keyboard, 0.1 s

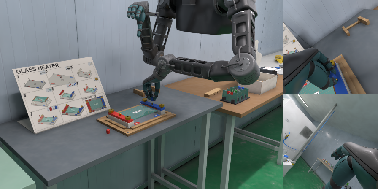R -19 97 1232, -11 70 -70, -9 -71 -70, 96, tips 15 -12 123, 21 106 124, 4 106 125, -13 107 122. L 52 461 1350, 1 100 0, 72 -1 -70, 8, tips 16 -35 125, 25 -58 126, 7 -58 125, -10 -42 57. Base. Camera 546, 0 31 95, 100 0 0

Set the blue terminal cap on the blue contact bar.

L> f4 s1 x8
